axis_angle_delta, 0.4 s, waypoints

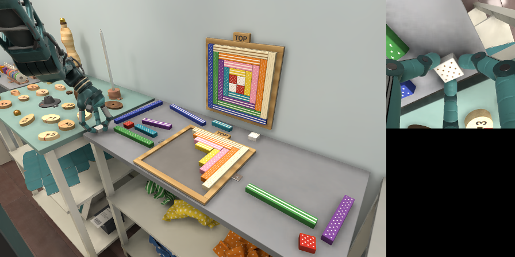R 165 443 17, 1 0 -100, -83 55 0, 30, tips 0 -24 152, 18 10 151, -22 13 152. Base. Camera 216 -421 472, 31 80 -52, 93 -38 -3

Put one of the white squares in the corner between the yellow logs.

position: 0.2 -0.2 1.9; rotation: -0.81 0.58 -0.10 0.1; gripper: 1.4; thumb: 0.0 0.5 -0.1; index: -0.2 -0.1 -0.1; middle: 0.6 -0.4 -0.2
base: 0.0 0.0 0.0
